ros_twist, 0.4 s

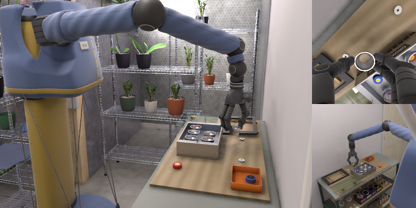R 940 -189 103, 1 0 -100, -75 -67 0, 45, tips 0 -34 176, 15 33 178, -15 34 178. Base. Camera 870 -1510 551, -21 94 -26, 98 22 -1

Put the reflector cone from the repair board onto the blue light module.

twist: {linear: {x: -0.192, y: 0.060, z: 0.058}, angular: {x: 0.00, y: 0.00, z: 0.00}}
gripper: {position: 0.031}
thumb: {thumb_x: 0.000, thumb_y: 0.000, thumb_z: 0.000}
index: {index_x: 0.000, index_y: 0.000, index_z: 0.000}
middle: {middle_x: 0.000, middle_y: 0.000, middle_z: 0.000}
cmd_vel: {linear: {x: 0.000, y: 0.000}, angular: {z: 0.000}}
